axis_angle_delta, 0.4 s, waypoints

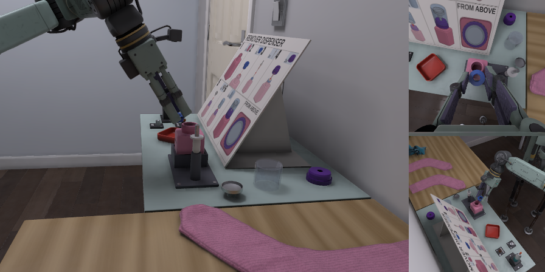R 612 -227 128, 48 -17 -86, -33 -94 0, 33. Camera 233 -787 293, 60 73 -31, 78 -62 4

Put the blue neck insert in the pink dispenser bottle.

position: 0.7 -0.2 0.0; rotation: 0.45 -0.26 0.86 0.1; gripper: 2.8
